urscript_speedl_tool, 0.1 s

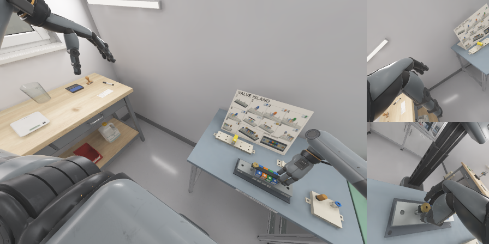R 488 613 198, -1 100 1, -87 0 -50, 33, tips 16 22 124, 26 72 125, 6 71 124, -13 40 66. L -295 168 420, 0 100 0, -51 0 -86, 96, tips 17 13 122, 29 -106 123, 6 -107 125, -18 -107 121. Base. Camera 720, 0 73 68, 100 0 0

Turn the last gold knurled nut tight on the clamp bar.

speedl(in_tool([-0.003, -0.003, 0.004, -0.01, 0.00, -2.08]), a=5) # right
rq_move(168) # right
set_thumb([0.000, 0.000, 0.000]) # right
set_index([0.000, 0.000, 0.000]) # right
set_middle([0.000, 0.000, 0.000]) # right
set_ring([0.000, 0.000, 0.000]) # right
speedl(in_tool([0.000, 0.000, 0.000, 0.00, 0.00, 0.00]), a=5) # left
rq_move(0) # left
set_thumb([0.000, 0.000, 0.000]) # left
set_index([0.000, 0.000, 0.000]) # left
set_middle([0.000, 0.000, 0.000]) # left
set_ring([0.000, 0.000, 0.000]) # left
set_base([0.000, 0.000, 0.00])
